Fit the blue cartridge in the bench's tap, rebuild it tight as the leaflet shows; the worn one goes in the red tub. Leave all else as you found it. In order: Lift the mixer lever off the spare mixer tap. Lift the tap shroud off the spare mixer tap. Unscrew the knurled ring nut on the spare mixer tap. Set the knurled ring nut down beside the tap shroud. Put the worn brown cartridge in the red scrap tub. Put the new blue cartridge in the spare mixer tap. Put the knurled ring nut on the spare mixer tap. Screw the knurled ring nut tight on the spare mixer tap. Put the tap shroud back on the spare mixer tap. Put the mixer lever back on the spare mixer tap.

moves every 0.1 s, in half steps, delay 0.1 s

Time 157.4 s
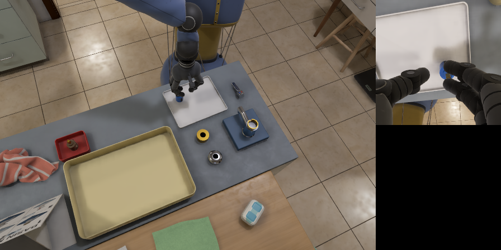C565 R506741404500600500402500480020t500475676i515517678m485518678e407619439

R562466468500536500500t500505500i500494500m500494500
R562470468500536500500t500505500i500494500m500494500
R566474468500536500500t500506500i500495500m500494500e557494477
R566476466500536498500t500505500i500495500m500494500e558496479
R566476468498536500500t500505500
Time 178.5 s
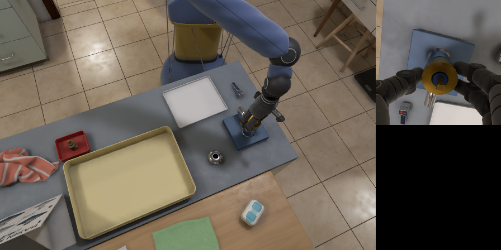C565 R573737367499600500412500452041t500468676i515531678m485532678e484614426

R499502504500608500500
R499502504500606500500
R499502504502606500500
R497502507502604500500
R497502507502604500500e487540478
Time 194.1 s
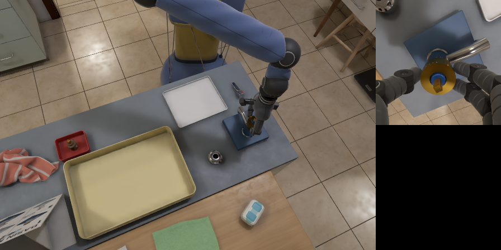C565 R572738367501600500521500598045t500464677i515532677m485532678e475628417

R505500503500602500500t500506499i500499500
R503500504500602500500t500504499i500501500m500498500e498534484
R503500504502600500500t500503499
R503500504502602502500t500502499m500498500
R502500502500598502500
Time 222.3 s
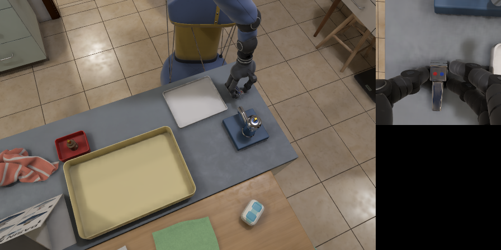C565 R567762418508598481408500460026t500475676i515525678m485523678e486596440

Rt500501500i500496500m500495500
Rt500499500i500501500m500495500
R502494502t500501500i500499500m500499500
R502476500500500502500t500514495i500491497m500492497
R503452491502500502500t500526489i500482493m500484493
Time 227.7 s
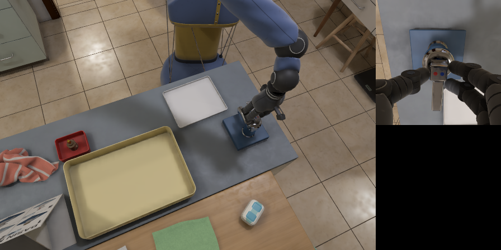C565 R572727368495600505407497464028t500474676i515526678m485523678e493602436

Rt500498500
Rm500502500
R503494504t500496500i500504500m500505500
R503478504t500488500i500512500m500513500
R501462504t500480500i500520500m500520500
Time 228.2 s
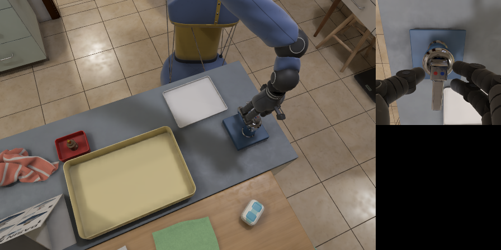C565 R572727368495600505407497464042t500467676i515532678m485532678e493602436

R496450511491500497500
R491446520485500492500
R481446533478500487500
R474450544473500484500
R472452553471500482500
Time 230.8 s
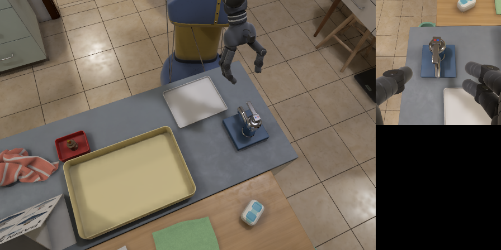C565 R556698396527583450407508463079t500448676i515550678m485550678e438579464

done
